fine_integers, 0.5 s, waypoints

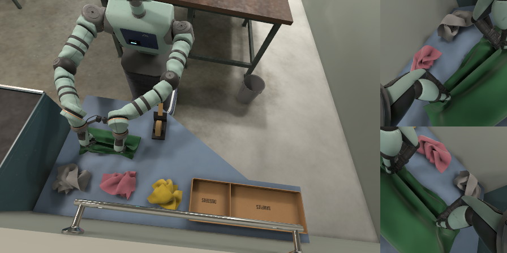R 706 -121 25, -27 5 -96, 96 0 -27, 0, tips 12 35 105, 17 41 105, 3 40 106. L 713 26 28, -23 0 -97, -97 -1 23, 0, tips 12 -35 106, 14 -43 105, 4 -39 106. Base. Camera 961 297 875, -44 5 -90, -12 99 11
70569,-12111,2494,-20611,-20481,2307,0,1235,3507,10521,1706,4132,10519,347,3998,10587,71250,2613,2773,21082,-20930,-2500,0,1181,-3539,10557,1435,-4259,10538,388,-3900,10610,0,0,0

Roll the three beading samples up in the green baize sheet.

69944,-12205,1616,-21018,-20928,1415,0,1385,5175,9872,1644,3218,10172,412,3438,10302,70600,2818,1681,21330,-21178,-2020,0,1409,-5398,9882,1618,-3027,10075,416,-3424,10320,-27,-34,8
